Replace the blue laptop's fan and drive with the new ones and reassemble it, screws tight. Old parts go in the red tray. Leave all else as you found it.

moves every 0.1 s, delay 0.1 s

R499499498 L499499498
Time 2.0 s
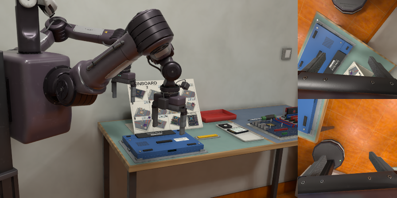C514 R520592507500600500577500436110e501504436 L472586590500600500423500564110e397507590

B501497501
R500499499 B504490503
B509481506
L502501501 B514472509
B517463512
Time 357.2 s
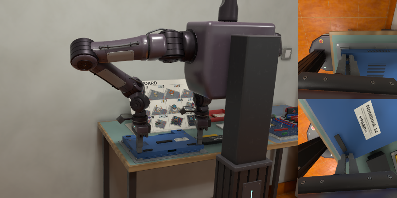C514 R563635581500600500510500599007e609540632 L493635553500600500480500598007e446526509

hold
R501500499
R501500499500496500500 L502500498500496500500
R501500499500477500500e496492502 L501500499500477500500
R501499500500458500500 L501499500500458500500
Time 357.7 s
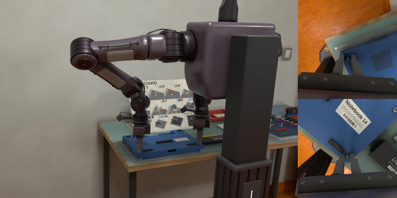C514 R563635581500600500534500594014e610542632 L493635553500600500505500600017e446526510

R501499501500450500500 L501499499500450500500
R502500500500448500500e491484503 L501499498500448500500
R501499500500448501500 L502499499500448500500
R501499500500451500486 L502500499500451500486
R501500500500470500500 L501499500500470501500
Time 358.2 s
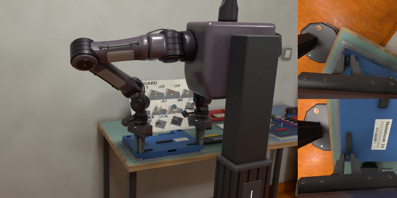C514 R563635581500600500446500584014e605535633 L493635553500600500424500565014e446526509

R501500500500493500500 L501499499500493500500
R501499499500520500500 L501500500500520500500
R501499498500542500500e507510500 L501500500500542500500
R501500499500552500500 L501500500500552500500e499497506
R501500498500553501500 L501500500500554500500
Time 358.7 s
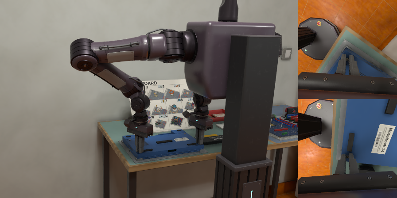C514 R563635581500600500451500587008e605535633 L493635553500600500428500569007e446526509

R501500498500553501500 L501500500500553500500
R501500498500549500507e508513498 L501500499500549500510
R501500498500529500500 L502500499500530500507
hold
hold
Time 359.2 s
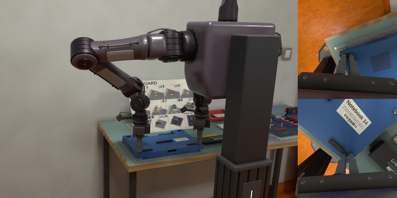C514 R563635581500600500535500594010e610542632 L493635553500600500506500600007e446525510

R501500500500496500500 L502500498500495500500
R502499500500478500500 L502500498500477500500
R501499500500458500500 L502500498500458500500
R501499500500450500500e491485503 L501500498500449500500
R501500501500448500500 L500499499500447500500
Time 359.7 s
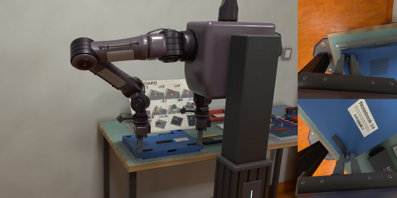C514 R563635581500600500503500600014e608540632 L494635553500600500474500597014e446526510

R500500501500448500500 L501499499500448500500
R501499500500452500486e490484501 L502500499500452500486e500499503
R501499500500469500500 L502499499500469500500
R501500499500493500500 L501499500500492500500
R502500499500521500500 L501499500500520500500
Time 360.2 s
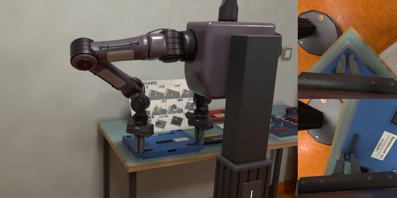C514 R563635582500600500426500567014e604532633 L494635553500600500410500543008e446526509

R502499499500542501500 L501499500500543500500
R502499499500551501500e511514499 L501499500500552501500
R501499499500553500500 L501499500500553501500
R501499498500553500500 L501499500500553500500
R501499498500549501510e508512498 L501499500500549500510e499497503
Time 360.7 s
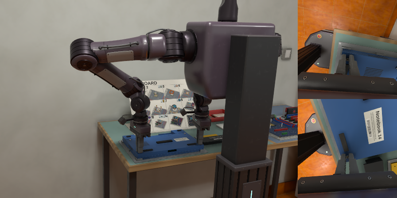C514 R563635581500600500490500599008e608539633 L493635553500600500462500592008e446526510

R501499498500529501506 L502499499500529500506
R501499498500509500500 L502499498500509500500
hold
R501500499500496500500 L502499498500496500500
R501500500500477500500 L501499499500477500500
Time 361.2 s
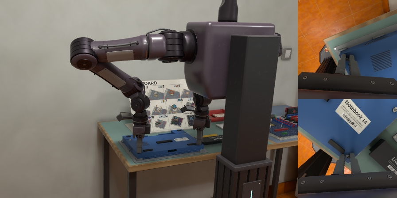C514 R563635581500600501536499593014e609542632 L493635553500600500507500600016e446526510

R501500501500458500500 L501499500500458500500
R501500501500450500500e493484504 L501500499500450500500
R501500500499448500500 L501500499500448500500
R501499500500448500500 L501499499500448500500
R501499500500452500486e490485501 L501499499500451500486
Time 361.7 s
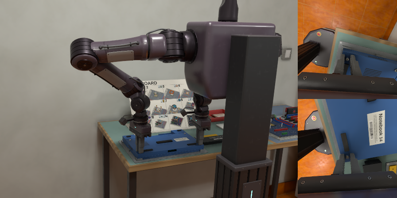C514 R563635581500600500464500593014e606537633 L494635553500600500438500579014e446526509

R501499500500470500500 L501499498500469500500
R501499499500492500500 L501499499500493500500
R501500499500520500500 L501499500500521500500
R502500499500543501500 L501500501500542500500e498497505
R502500498500552501500 L501500501500551500500
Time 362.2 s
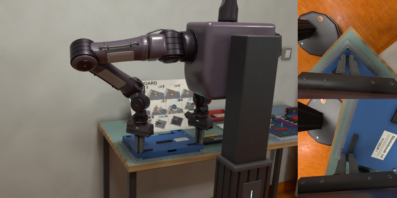C514 R563635582500600500435500576007e604534633 L493635552500600500416500555008e446526508

R502500498500553500500e509515498 L502500500501553500500
R501500498500553500500 L502500500501554500500
R501500498500549500510 L502500500500550500510
R501500498500530500507 L503500499500530500507
hold
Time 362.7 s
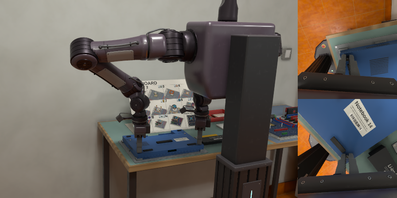C514 R563635581500600501533499595007e610543632 L493635553500600500504500600007e446526510

hold
R501500500500496501500 L501500498500496500500
R501500500500478501500e497490503 L500499499500478500500
R501499500500458500500 L501499499500458500500
R500499501500449500500 L501500499500449500500
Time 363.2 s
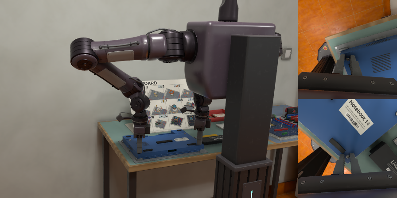C514 R563635581500600500522500598014e609541632 L493635553500600500492500600014e446526509

R501500500500448500500 L501500499500448500500e500499503
R501500500500448500500 L502499499500448500500
R501499500500452500486e489485500 L502499500500452500486
R502499500500470500500 L502499499500470500500
R501499500500489500500 L501499499500489500500
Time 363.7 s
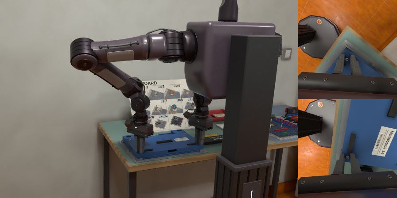C514 R563635581500600500432500573014e604534633 L494635553500600500413500550014e446526509

hold
hold
hold
hold
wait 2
R501500499500522500500 L501500500500522501500
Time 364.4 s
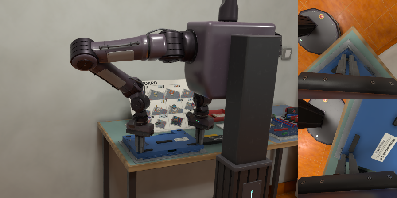C514 R563635582500600500425500566008e604533633 L494635553501600500409501542007e446526509

R501500499500545500500 L500500500500545501500
R501500498500552500500e509514499 L500500500500552500500
R501500498500553500500 L501500500500553500500
R501500498500553501500 L501500500500553500500
R501500498500549501510e509513498 L502500499500549500510
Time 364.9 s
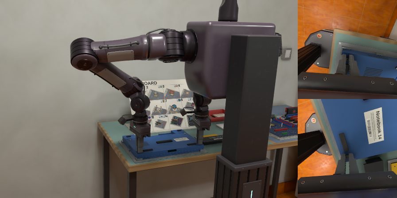C514 R563635581500600500490500599008e608539633 L493635553500600500461500592007e446526510

R501500498500530500507 L502500499500530500507e498498503
hold
hold
R501500499500495500500 L502500498500496500500
R501500500500477500500 L501500499500477500500
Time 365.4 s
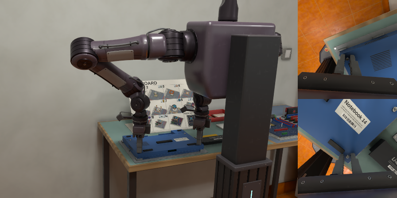C514 R563635581500600500535500594015e609542632 L493635553500600500506500600014e446526510

R501500501500458500500 L501499499500457500500
R501499500500450500500e492486503 L501499499500450500500
R502499500500448500500 L501499499500449500500
R501499500500448500500e491485502 L501499499500448500500
R501500500500452500486 L502499498500451500486
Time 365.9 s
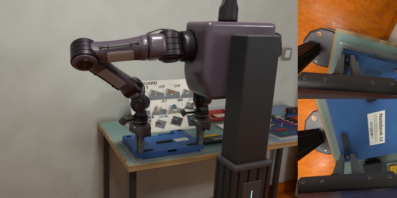C514 R563635581500600500464500593015e606537633 L493635553500600500438500579014e446526509

R501500500500469500500 L502499499500469500500
R501499499500492500500 L501499500500493500500
R501499499500521500500e504503501 L501500500500521501500e498499505
R501500499500543501500 L501500500500542501500
R502500499500551500500 L501500500500552500500
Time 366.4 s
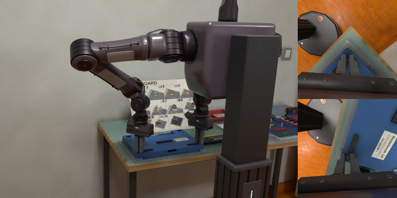C514 R563635581500600500436500577008e605534633 L493635553500600500416500554007e446526509

R502500499500553500500e510514499 L501500500500554500500
R501500498500553501500 L501500500500553500500
R501500498500549501510 L502500499500549500510e499498504
R501500498500530500507 L502500499500530500507
hold
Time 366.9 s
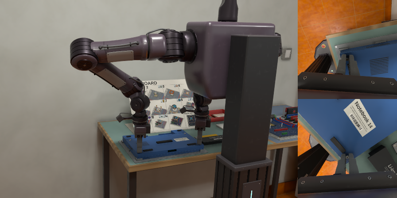C514 R563635581500600501528499596007e610542632 L493635553500600500499500600007e446526510

hold
R502500499499496500500 L501500499500496500500
R501500500500477500500 L501499499500477500500
R501500501500458500500e493487503 L501499499500457500500
R501499501500450500500 L501500499500449500500
